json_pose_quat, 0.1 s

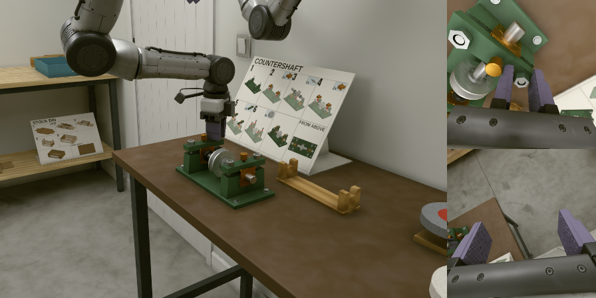R 593 -162 454, 25 72 -64, 94 -34 -1, 94. L 196 6 103, -1 1 -100, 54 -84 -1, 24. Base. Camera -651 594 437, 76 -55 -34, -58 -81 2
{"right": {"position": [0.593, -0.162, 0.454], "rotation": [0.247, -0.742, -0.520, -0.343], "gripper": 0.094}, "left": {"position": [0.196, 0.006, 0.103], "rotation": [0.003, -0.960, -0.281, 0.002], "gripper": 0.024}, "base": [0.000, 0.000, 0.000]}

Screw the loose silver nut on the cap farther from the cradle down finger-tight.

{"right": {"position": [0.593, -0.162, 0.455]}, "left": {"rotation": [-0.001, -0.859, -0.512, 0.000]}}
